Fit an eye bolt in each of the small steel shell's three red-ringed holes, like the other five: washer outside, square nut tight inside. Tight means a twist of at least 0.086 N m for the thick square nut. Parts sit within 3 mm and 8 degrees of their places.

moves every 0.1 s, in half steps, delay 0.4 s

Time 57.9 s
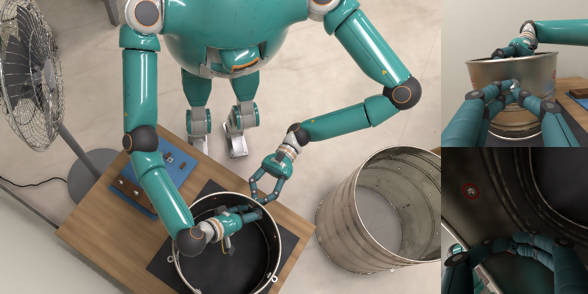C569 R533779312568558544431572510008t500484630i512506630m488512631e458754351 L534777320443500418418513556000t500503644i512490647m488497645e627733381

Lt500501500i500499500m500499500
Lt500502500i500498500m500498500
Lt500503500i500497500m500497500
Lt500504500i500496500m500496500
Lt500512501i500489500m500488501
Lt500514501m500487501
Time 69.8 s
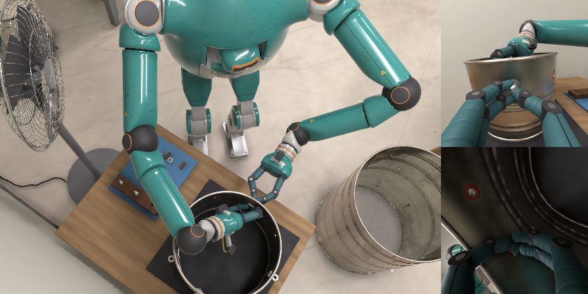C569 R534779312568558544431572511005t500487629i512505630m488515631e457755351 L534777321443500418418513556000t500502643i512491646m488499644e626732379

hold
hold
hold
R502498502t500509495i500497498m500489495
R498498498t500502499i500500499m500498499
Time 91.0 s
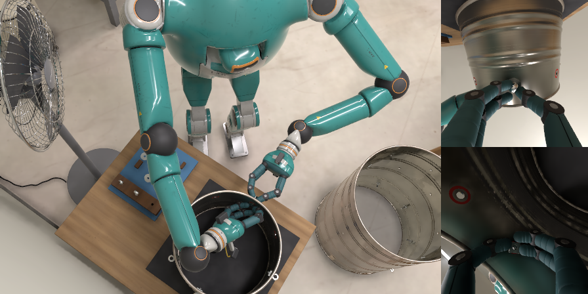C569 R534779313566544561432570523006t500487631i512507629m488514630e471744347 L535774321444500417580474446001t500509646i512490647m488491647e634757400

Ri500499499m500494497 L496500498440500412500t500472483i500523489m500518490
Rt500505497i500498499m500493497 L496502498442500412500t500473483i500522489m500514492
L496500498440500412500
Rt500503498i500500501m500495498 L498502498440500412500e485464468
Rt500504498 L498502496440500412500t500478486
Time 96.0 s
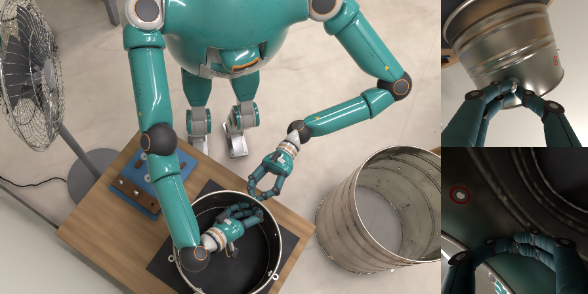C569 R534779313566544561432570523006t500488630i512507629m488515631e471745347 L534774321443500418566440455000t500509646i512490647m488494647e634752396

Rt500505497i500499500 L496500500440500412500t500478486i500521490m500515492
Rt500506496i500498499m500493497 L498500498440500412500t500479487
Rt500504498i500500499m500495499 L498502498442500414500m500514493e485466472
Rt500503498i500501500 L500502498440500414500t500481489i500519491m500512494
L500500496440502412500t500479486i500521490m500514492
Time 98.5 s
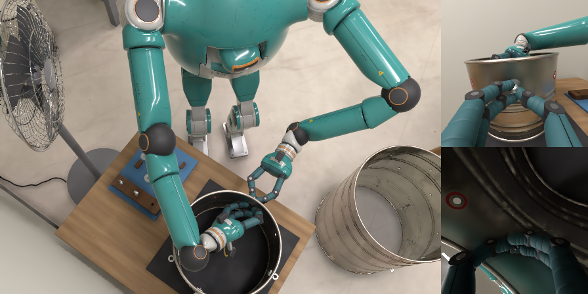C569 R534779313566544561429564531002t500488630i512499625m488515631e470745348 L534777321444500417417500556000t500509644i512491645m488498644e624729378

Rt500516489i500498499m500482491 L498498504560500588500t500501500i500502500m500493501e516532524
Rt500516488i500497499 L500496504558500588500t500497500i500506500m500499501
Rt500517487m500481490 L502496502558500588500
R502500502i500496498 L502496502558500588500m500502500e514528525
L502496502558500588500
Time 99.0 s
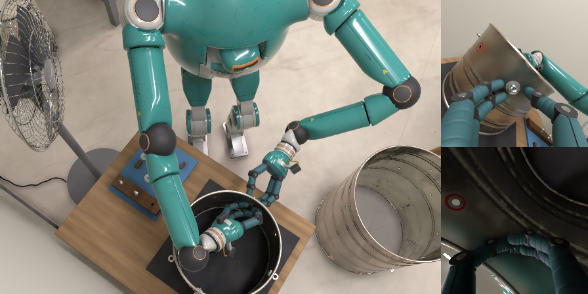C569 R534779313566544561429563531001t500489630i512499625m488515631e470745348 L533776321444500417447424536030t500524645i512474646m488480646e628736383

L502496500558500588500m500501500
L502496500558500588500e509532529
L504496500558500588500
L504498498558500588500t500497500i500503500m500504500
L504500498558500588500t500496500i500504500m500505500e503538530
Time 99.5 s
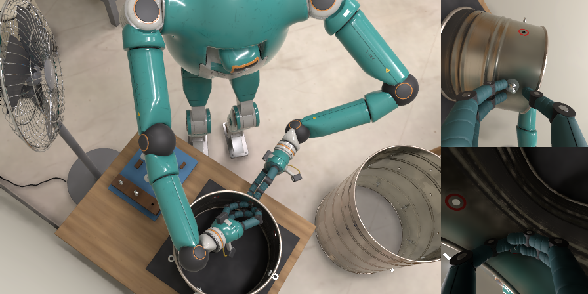C569 R534779313566544561429563531001t500489630i512498625m488515631e469746348 L534775321444500417531407479023t500521645i512480646m488480646e633746391

L504500498554500582500t500496500m500505500
L502500498533500551500t500496500i500504500m500505500
Lt500496500i500504500m500505500
L500500500502500502500t500496500i500504500m500505500
L500498502495500493500t500496500i500504500m500505500
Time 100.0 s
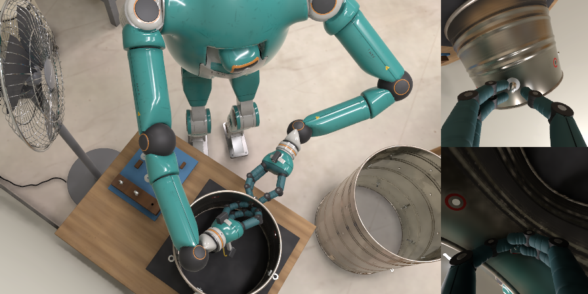C569 R534779313566544561429563531001t500489630i512498625m488515631e469745348 L535774321444500417580478445016t500517645i512484646m488484647e634756399

L498498502472500459500t500496500i500504500m500505500
L496500500449500423500t500496500i500504500m500505500
L494500499439500406500t500496501i500504501m500505500e496452459
L496500500435500403500t500496500i500499500
L496498498435500403500t500500499i500502499m500501499
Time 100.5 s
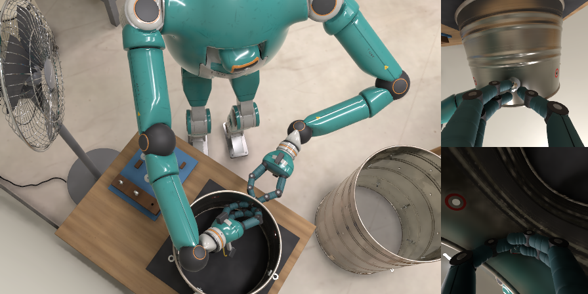C569 R534779313566544561429563531001t500489630i512498625m488515631e469745348 L535774321444500417579473446004t500512645i512489646m488491647e634756399

L496500496439500408500t500491495i500510496m500507496e488460463
L498500496461500442500t500482490i500519492m500514493
L500496496484500478500t500476486i500524489m500518490
Lt500480488
L500496496
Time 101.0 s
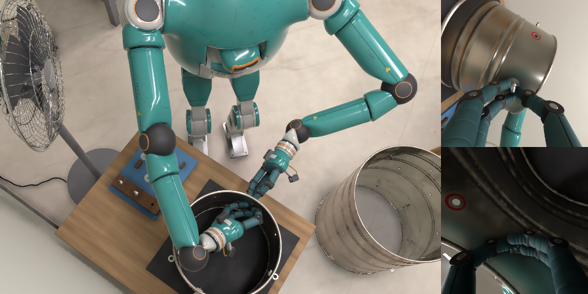C569 R534779313566544561429563531001t500489630i512498625m488515631e470745348 L533775322443500418520403486000t500508645i512488647m488496646e632744390

L500496496496500498500t500480487
L498496498482500478500
L498498498470500461500
L498498498477502470500
hold
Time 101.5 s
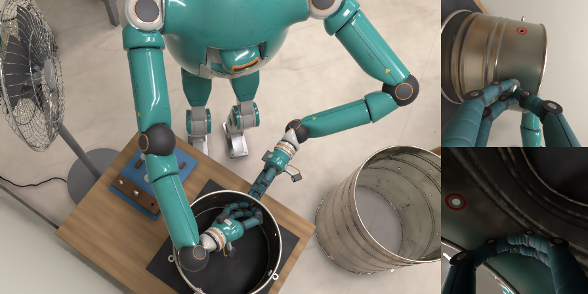C569 R534779313566544561429564531001t500489631i512498626m488515631e469746348 L533775321444501417510401492000t500504643i512490646m488502643e632743388

hold
L498498498477500470500e491486487
L498502498456500437500
L498502498447502423500
L498502498451502427500
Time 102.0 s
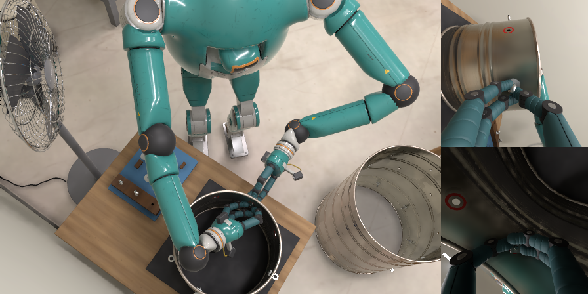C569 R534779313566544561429564531001t500489631i512498626m488515631e469746348 L533776322444501417489401507000t500504643i512490646m488502643e631741387

L498500498468502455500
hold
hold
L498496498500502500500
hold
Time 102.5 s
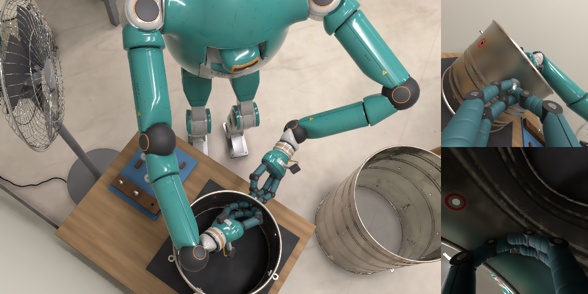C569 R534779313566544561429564531001t500489631i512498626m488515631e470745348 L533777322444500417441430539000t500504643i512490646m488502643e628737382

hold
L500498498479502468500e491480487
L500500496456502435500
L500500496449502425500
L502498496453502429500
L500498496468502453500e489476485
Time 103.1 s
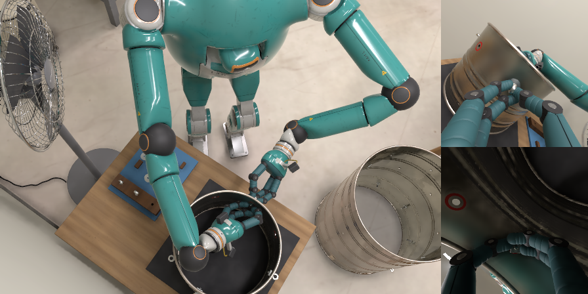C569 R534779313566544561429563531001t500489631i512498626m488515631e470745348 L533777322444500417437435542000t500504643i512490646m488502643e628736382

Li500521490
hold
hold
L500496496484502476500
L502496496472502457500t500484491i500516493m500509495
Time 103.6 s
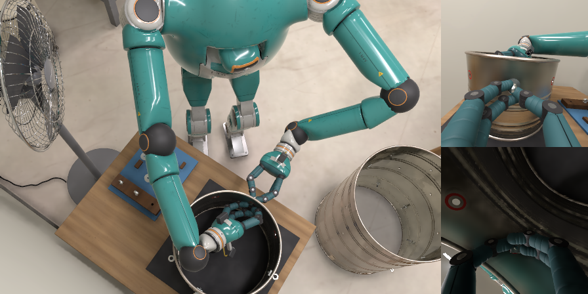C569 R534779313566544561429564531001t500489631i512498626m488515631e470745348 L533778321444500417417496556000t500504643i512490646m488502643e624730377

L500496496479500466500t500494497i500506498m500503498
L500496498491500487500t500501500i500499500m500499500
Lt500502500i500497500m500498500
Lt500502500i500496501m500497500
Lt500503500i500494501m500496500
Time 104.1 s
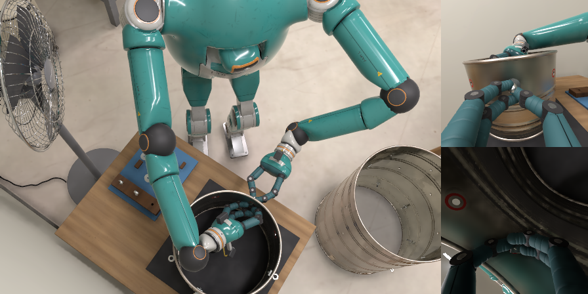C569 R534779313566544561429564531001t500489631i512498626m488515631e470745348 L534778321444500417419519555000t500504644i512491646m488502643e623729376

Lt500511501i500486501m500484502
Lt500513501i500484501m500482503
Li500484501m500480503
Li500492501m500487502
Li500503500
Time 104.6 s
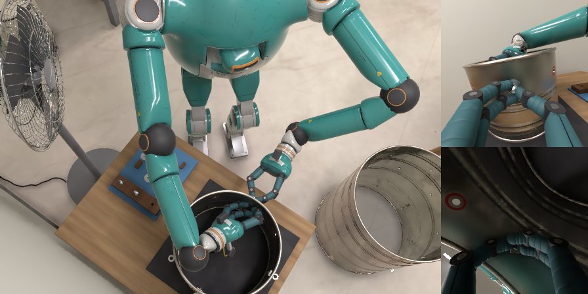C569 R534779313566544561429564531001t500489631i512498626m488515631e470745348 L534778321444500417419522555001t500510644i512487645m488498643e622728376

Li500507500m500499501
L500500502505500507500
L498500502525500537500i500505500m500502500
L498500502546500569500i500504500e517520516
L498500502556502584500m500501500
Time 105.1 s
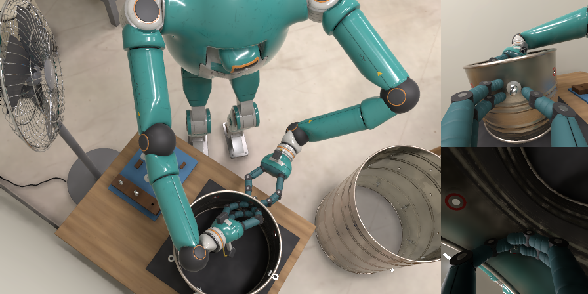C569 R534779313566544561429563531001t500489631i512498626m488515631e469745348 L534777321444499417419522555026t500520645i512475646m488478646e622728376

L498498504558502588500i500500501m500501500
L496496504558500588500i500499500
L498496504558500586500e516528522
L498496504558502588500i500499500
L500496502558500588500
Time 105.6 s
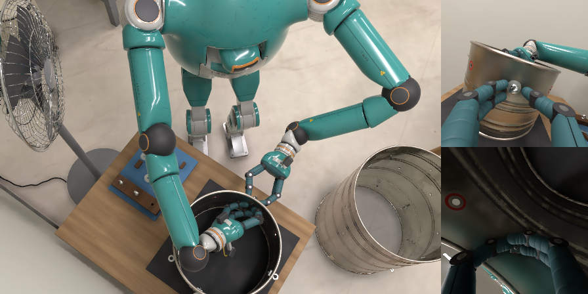C569 R534779313566544561429563531001t500489631i512498626m488515631e470745348 L534777321443500418424462552022t500520645i512482646m488480646e625732379

L502494502558500586500e514526525
L502494502558500588500
L502494500558500588500
L502496500558500588500e509532527
L504496498558500588500
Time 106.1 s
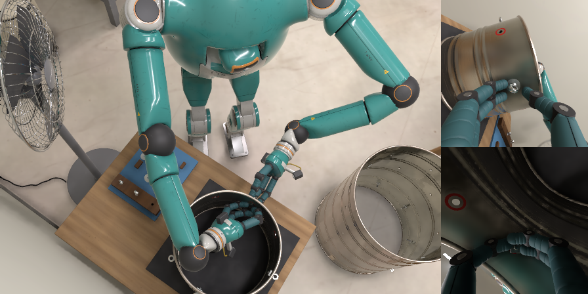C569 R534779313566544561429563531001t500489631i512498626m488515631e469746348 L533776322443500418492400505022t500520645i512481647m488480646e631742387

L504498498558500588500t500497500i500504500m500504500
L504498498558500588500t500496500i500505500m500505500
L504498498554500582500i500505500e501534528
L502500500533500549500t500496501i500505500m500505500
L500500500512500519500t500496501i500505500m500505500
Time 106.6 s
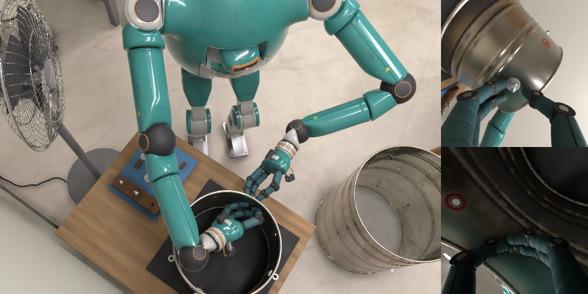C569 R534779313566544561429563531001t500489631i512498626m488515631e470745348 L534774321443500418558429460022t500520645i512481647m488481646e633749393

Lt500496500i500505500m500505500
L500500500497500494500t500495500i500505500m500505500
L500500500481500470500t500494500i500505500m500505500
L498498500463500446500i500505500m500505500
L496498500454500433500t500495500i500501500m500505500e495468469
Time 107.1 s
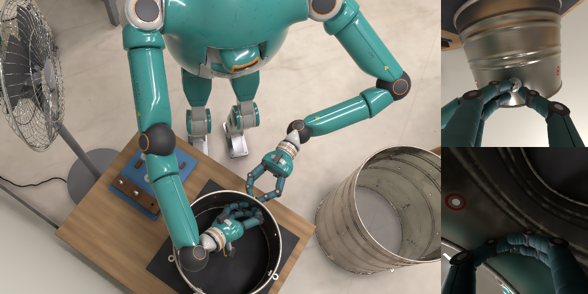C569 R534779313566544561429563531001t500489631i512498626m488515631e470745348 L534774321443500418581479445008t500514646i512489647m488488647e634756399

L496498498458500436500t500495497i500506497m500503498
L496498496474500459500t500485491i500514493m500510494
L498498496489500485500t500476486i500522489m500516491
Lt500475484i500523489m500515492
Lt500479487i500523489
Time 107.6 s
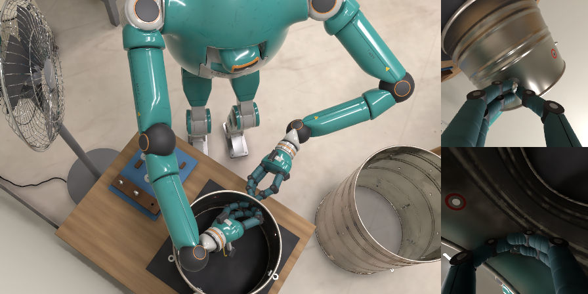C569 R534779313566544561429563531001t500489631i512498626m488515631e469746348 L534774321443500418560432458000t500509646i512490648m488495646e633749394

hold
L498498496494500497500
L498498498478500474500i500523488
L498498498463498448500
L496498498454498435500e491470473
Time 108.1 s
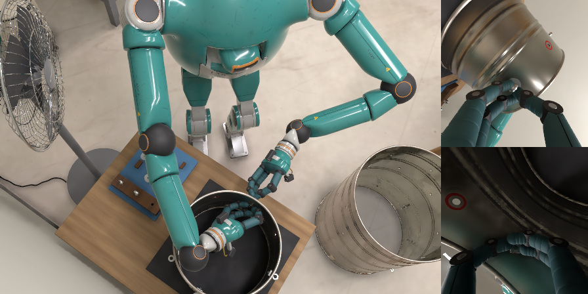C569 R534779313566544561429564531001t500489631i512498626m488515631e469746348 L533775321443501418555426461000t500505644i512491647m488500643e633749393

L496498498456500437500
L498496496470500459500
hold
hold
hold
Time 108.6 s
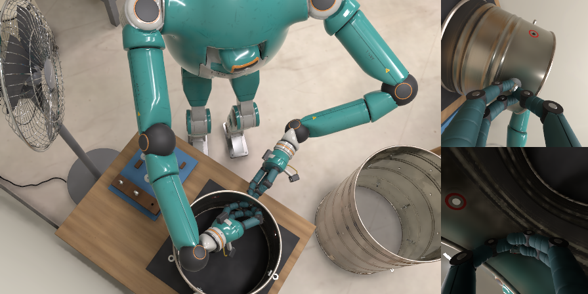C569 R534779313566544561429564531001t500489631i512498626m488515631e469745348 L533775322444501417518402487000t500505644i512491647m488501643e632743389

L498496496479500472500
L498498496459502444500
L498498496452502433500
L498498496454500437500e486476477
L498496496470500461500
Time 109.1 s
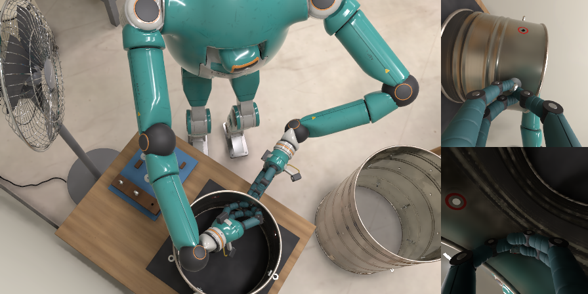C569 R534779313566544561429564531001t500489631i512498626m488515631e469745348 L533776322444501417508401493000t500505644i512491647m488501643e631743388

hold
hold
hold
L498496496479502472500
L498496496459502444500
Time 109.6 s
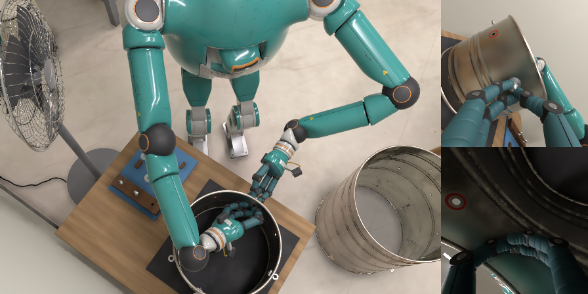C569 R534779313566544561429564531001t500489631i512498625m488515631e469746348 L533777322444501417462411525000t500505644i512491647m488501643e629738383

L501498494452502433500
L501496494456502437500e484472480
L498494496472502459500
hold
L498494496496502498500
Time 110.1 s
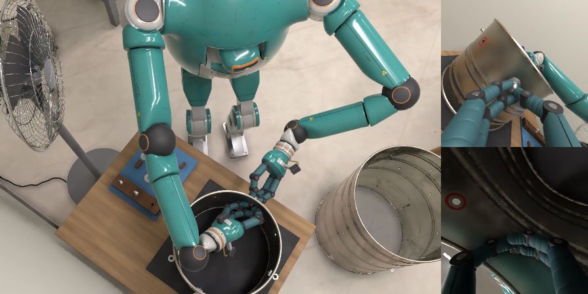C569 R534779313566544561429564531001t500489631i512498625m488515631e469746348 L533777322444500417437435542000t500505644i512491647m488501643e627735381

Lt500480488i500525487
L496494496494502495500
L498494496477500468500
L499494494458502440500
L501496494447502424500
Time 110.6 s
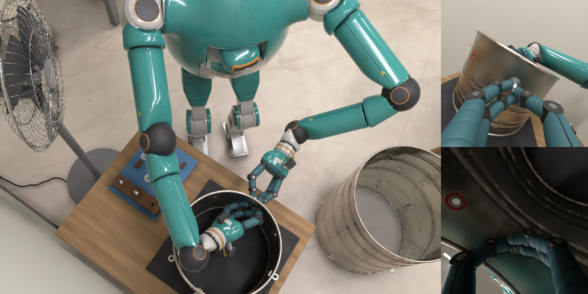C569 R534779313566544561429564531001t500489631i512498625m488515631e470745348 L533778322444501417427453549000t500505644i512491647m488501643e626733380

L501494494449502427500e478470478
L498494496468502453500
L496494496488502483500
hold
hold
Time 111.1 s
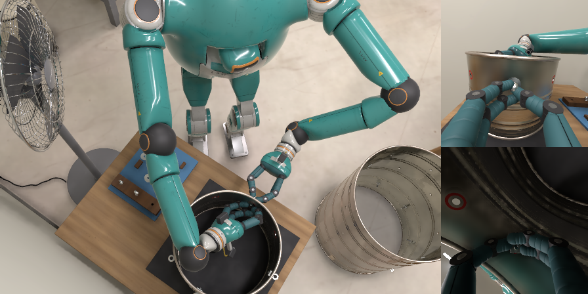C569 R534779313566544561429563531001t500489631i512498625m488515631e470745348 L534778321444500417417505556000t500505644i512491647m488501643e624730377

Lt500489494i500513495m500506497
Lt500499500i500500501m500500501
Lt500501500i500498500m500499500
Lt500502500i500497500m500497500
Lt500503499i500495500m500496499
Lt500508500i500490501m500489501
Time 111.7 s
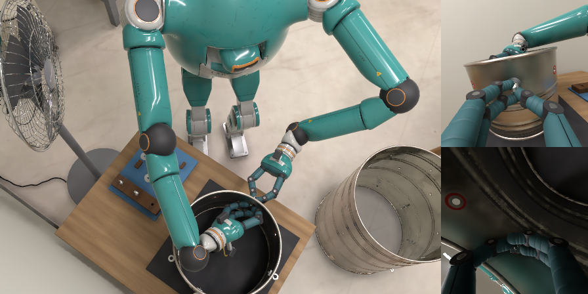C569 R534779313566544561429563531001t500489631i512498626m488515631e470745348 L534778321444500417419521555000t500506644i512492646m488501643e622727375

Lt500511500i500486501m500485502
Lt500511501i500484501m500484503
L498498500t500506501i500485502
Li500488502
Li500499501m500498501
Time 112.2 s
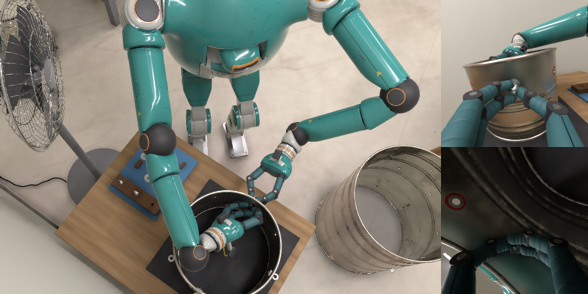C569 R534779313566544561429563531001t500489631i512498626m488515631e470745348 L534778321443500418419521555008t500515645i512487645m488491644e622727375

Li500503501
L500500500512500519500i500505501
L498500500537500554500i500506500
L498498502553500579500i500505500
L496498504558502588500i500504500e520528520
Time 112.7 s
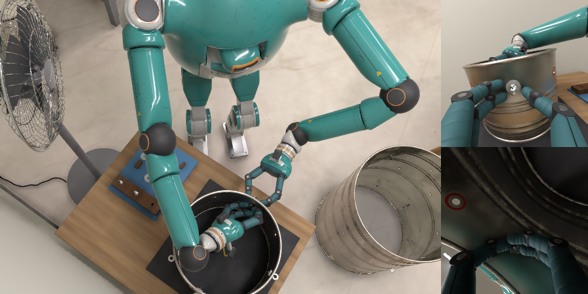C569 R534779313566544561429563531001t500489631i512498626m488515631e470745348 L534777321443500418419521555026t500521645i512474647m488481646e622727375

Rt500518486m500482491 L496498504558502588500i500502500
L498496502558500588500i500500499
L498494502558500586500i500499500
L498496504558502588500e514526523
L500496502558500588500
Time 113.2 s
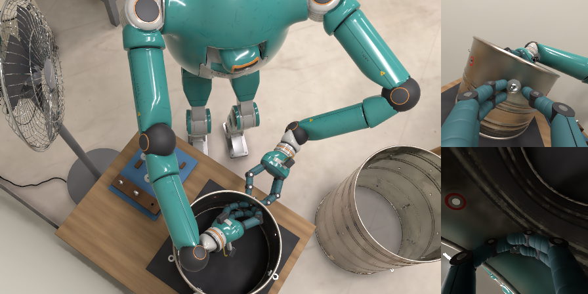C569 R534779313566544561429563531001t500489631i512498626m488515631e470745348 L533777321444500417427453550023t500521646i512481647m488480646e625732379

L500496500558500588500
L502496502558500588500
L502494500558500588500
L502494498558500588500e510528525
L504496498558500586500
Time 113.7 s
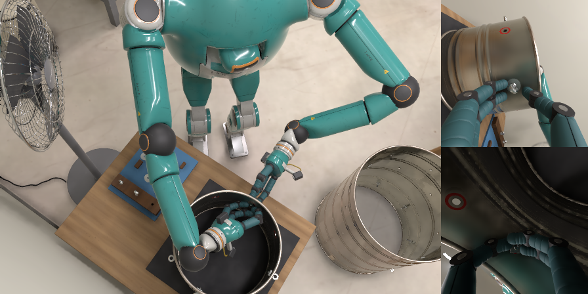C569 R534779313566544561429563531001t500489631i512498626m488515631e470745348 L533776321444500417500400500023t500521646i512481647m488480647e631742387

L504498498558500586500t500495500i500505500m500505500
L504500498558500588500
L504500498544500569500t500495500i500505500m500505500e502530524
L502498500521500534500t500495500i500506500m500505500
Lt500495500i500505500m500505500
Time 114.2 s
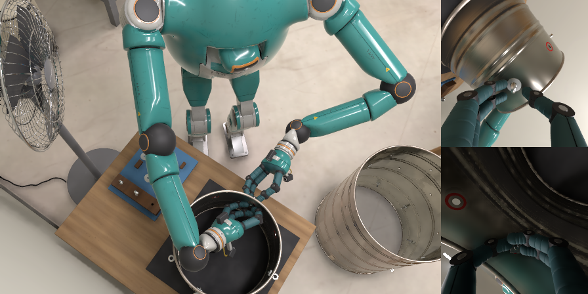C569 R534779313566544561429563531001t500489631i512498626m488515631e470745348 L534774321444500417564436456023t500521646i512481647m488481647e633749393

Lt500495500i500506500m500505500
L500500500491500485500t500495500i500506500m500505500
L498500500475500463500t500495500i500506500m500505500
L498500500465500446500t500500499i500501500m500505500
L496500498461500442500t500494497i500505497m500503498
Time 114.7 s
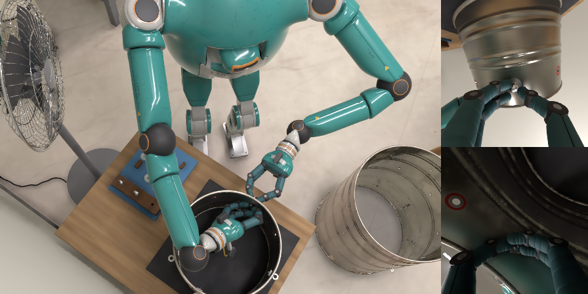C569 R534779313566544561429563531001t500489631i512498626m488515631e470745348 L534774321443500418581479445005t500512646i512489647m488489647e634755398

L496498496459500442500t500484492i500514494m500510495
L498498496460500440500t500476487i500521490m500515491e493470473
L498498496468500453500t500475485i500524488m500515491
L498498496482500476500t500477486m500512493
Li500525488
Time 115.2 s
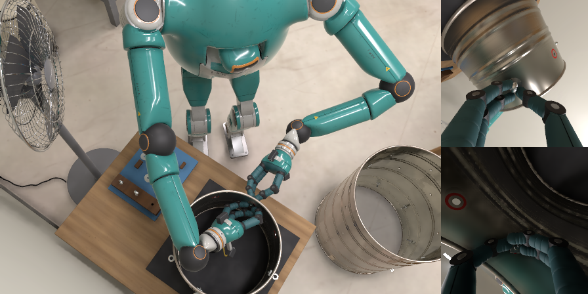C569 R534779313566544561429564531001t500489631i512498626m488515631e470745348 L534774321443500418564437456000t500509645i512490647m488495646e633751395

Lt500479487
hold
L501498494495498493500
L500498496487498485500
L500500496482500476500
L500500496480500474500
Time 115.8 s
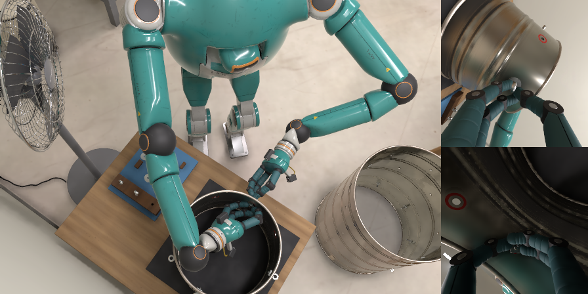C569 R534779313566544561429564531001t500489631i512498626m488515631e470745348 L533774322443500418545416469000t500506644i512490647m488501642e633746391

L501498494484500478500
L501498494
hold
hold
L501498494491498489500
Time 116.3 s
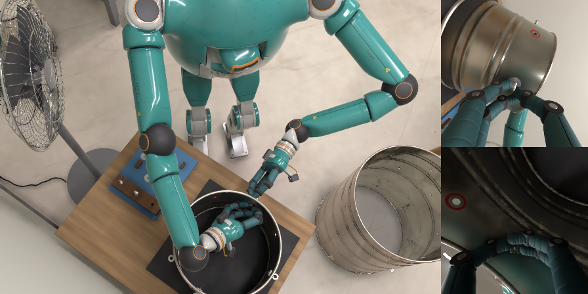C569 R534779313566544561429564531001t500489631i512498626m488515631e470745348 L533775322443500418530407479000t500506644i512490647m488501642e632745390

L501498494484498480500
L501498494482500476500e493488487
L501498494482500476500
L501498494487500485500
hold
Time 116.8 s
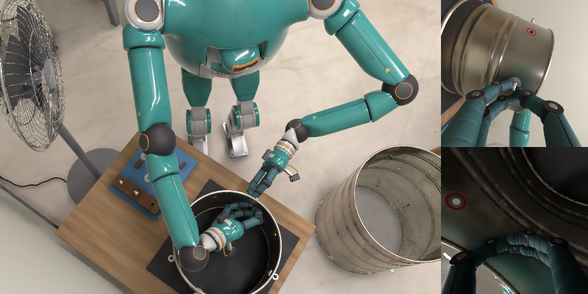C569 R534779313566544561429564531001t500489631i512498626m488515631e470745348 L533775322443501418523404483000t500506644i512490647m488501642e632744389

hold
L501498494489498487500
L501498494480500474500
L501498494477500470500
L501498494479500472500
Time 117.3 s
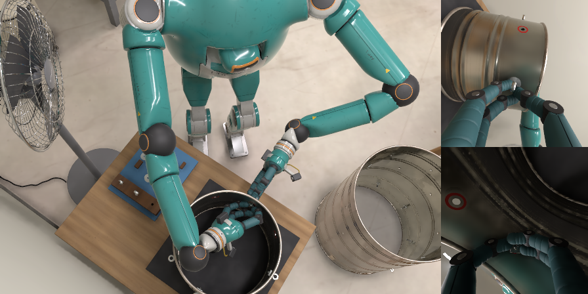C569 R534779313566544561429564531001t500489631i512498626m488515631e470746348 L533775322443501418511401491000t500506644i512490647m488501642e631742388

L501498494486500483500
hold
Rm500482492 L499496494496500498500
hold
Rt500514490i500498499m500486495 L499496494498500500500t500483491i500520491m500507496
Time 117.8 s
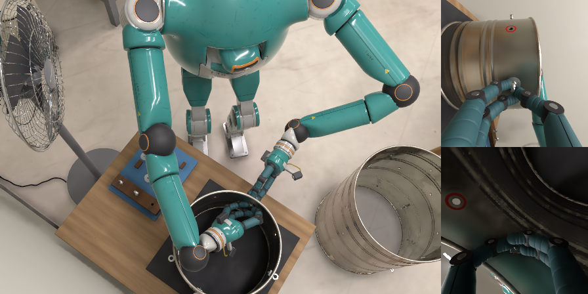C569 R534779313566544561429564531001t500489631i512498626m488515631e470746348 L533776322443501418491401505000t500507644i512489648m488501642e631741386

Rt500505497i500499500m500495499 L499496494503500508500t500494498i500507498m500503499
Rt500499500i500501500m500501500 L499496494509500515500t500501500i500499500m500499500e498500500
Rt500498500i500502500m500502500 L499496494505500513500t500502500i500498500m500498500
R500500500498500502500t500496500i500504500m500504500 Lt500503499i500496500m500497499
R498500496492502501500t500495500i500505500m500505501 L500498496t500504500i500496501m500496500
R497498494486504503500t500491499i500517502m500512500 L502496498t500510500i500490500m500486502
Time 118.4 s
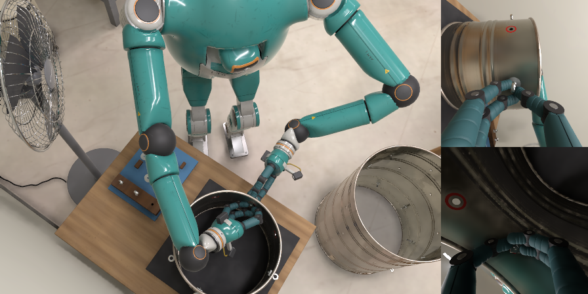C569 R534779313566544561429564531001t500489631i512498626m488515631e470745348 L533776322444501417495400503000t500508645i512489647m488501643e631741386

R491488487482504504500i500517504m500507500 L504498504t500510501i500490500m500485504
R486474481482504504500t500496499i500514504m500502500 L505500509i500491499m500486503
R483456472480504504500m500496500 L509502515i500498499m500492502
R479442468480504504500i500504501 L512500517t500502500i500502500m500495501
R479424468486502503500 L514500521
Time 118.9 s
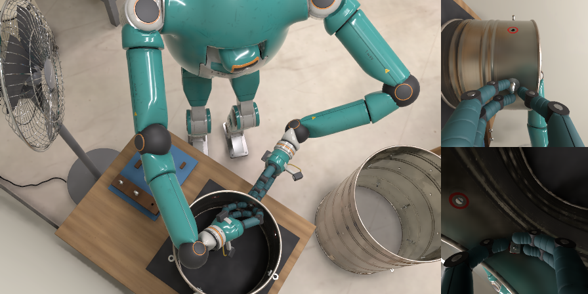C569 R534779313566549556429564527017t500481631i512509627m488522631e466748348 L533775322444499417498400502011t500515645i512482647m488492643e631741387

R481414472494500499500 L516500524
R489410485498500500500 L518500526
R500414504e491460489 L518500526
R517436536498500504500e478496498 L516500526
R532460563498500504500e467522505 L516500524
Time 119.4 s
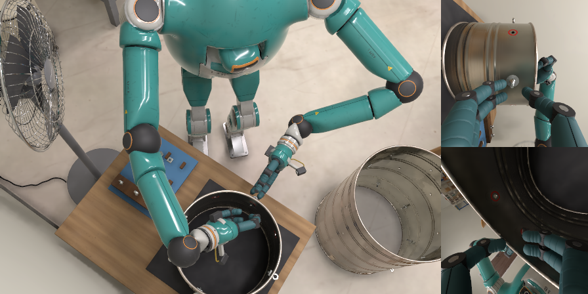C569 R528764305566560546427566519024t500479630i512520630m488520631e460743346 L536775326444499417498400502024t500521645i512479647m488481646e634741390

R537480574498500504500e471530507 L514502521
R534486566e483524506 L512500517
R525492549500500502500 L509500513
R519494534 L507500509
R508498517 L504500504
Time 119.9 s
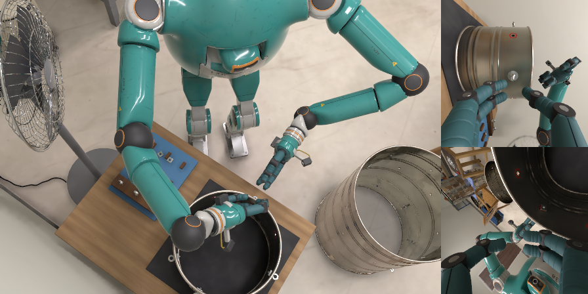C569 R532747313565562544426565518024t500479630i512520630m488520631e456737344 L541775333444499417498400502024t500521645i512480647m488480646e638740395

hold
R500500500
hold
hold
B499501495
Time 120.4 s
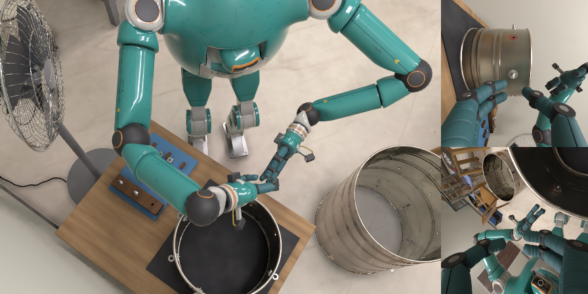C569 R537745323564563544425564517024t500479630i512520630m488520631e454741346 L543775336444499417498400502024t500521645i512480647m488480646e640739397

B497504486
B495506476
B493509466
B491511457
B489513448
B487515441
